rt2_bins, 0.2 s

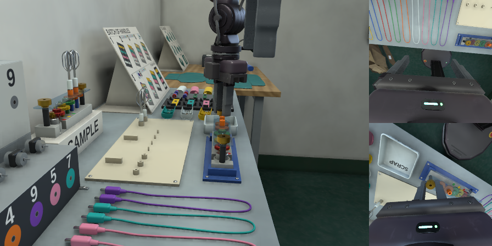R 388 -239 886, 0 0 -100, -55 84 0, 24. L 366 131 1064, 0 0 -100, 0 -100 0, 110. Base. Camera 416 529 1082, 8 -95 -29, -100 -9 2

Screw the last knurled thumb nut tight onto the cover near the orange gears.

0 128 128 128 128 128 38 209 128 128 128 128 128 128 0 128 128 128
